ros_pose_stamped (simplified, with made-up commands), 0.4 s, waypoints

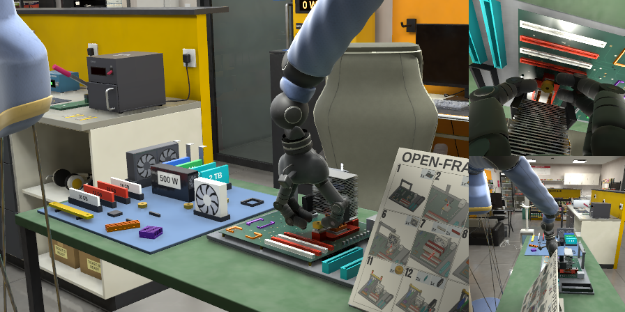R 471 -594 63, 19 -15 -97, 32 94 -8, 32, tips 0 -28 159, 15 24 160, -15 29 160. Base. Camera -961 -948 577, 91 34 -24, 34 -94 -4
pose: {position: {x: 0.4712, y: -0.5938, z: 0.0635}, orientation: {x: 0.157, y: 0.980, z: -0.059, w: 0.105}}
gripper: {position: 0.0319}
thumb: {thumb_x: 0.0000, thumb_y: -0.0278, thumb_z: 0.1590}
index: {index_x: 0.0152, index_y: 0.0244, index_z: 0.1599}
middle: {middle_x: -0.0152, middle_y: 0.0288, middle_z: 0.1600}
base: {forward: 0.0000, left: 0.0000, turn_left: 0.000}

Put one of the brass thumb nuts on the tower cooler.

pose: {position: {x: 0.4716, y: -0.5939, z: 0.0634}, orientation: {x: 0.157, y: 0.980, z: -0.058, w: 0.105}}
gripper: {position: 0.0199}
thumb: {thumb_x: 0.0000, thumb_y: -0.0206, thumb_z: 0.1555}
index: {index_x: 0.0152, index_y: 0.0189, index_z: 0.1578}
middle: {middle_x: -0.0152, middle_y: 0.0226, middle_z: 0.1578}
